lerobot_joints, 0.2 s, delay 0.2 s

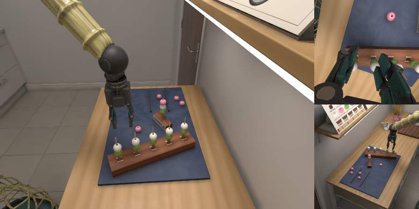R joints 150 3 -71 127 39 -46 57, 313 -651 198, -1 -1 -100, 42 -91 0, 44. Torso joints 609. Base. Camera -141 -918 647, 77 23 -59, 29 -96 0
{"j1.pos": 149.7, "j2.pos": 2.6, "j3.pos": -70.9, "j4.pos": 127.4, "j5.pos": 39.0, "j6.pos": -46.3, "j7.pos": 57.5, "grip.pos": 39, "t1.pos": 609.4, "forward.pos": 0.0, "left.pos": 0.0, "turn_left.pos": 0.0}

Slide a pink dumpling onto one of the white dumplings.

{"j1.pos": 143.3, "j2.pos": 4.3, "j3.pos": -61.7, "j4.pos": 122.8, "j5.pos": 45.3, "j6.pos": -43.8, "j7.pos": 62.0, "grip.pos": 44, "t1.pos": 610.9, "forward.pos": -0.1, "left.pos": 0.0, "turn_left.pos": 0.0}
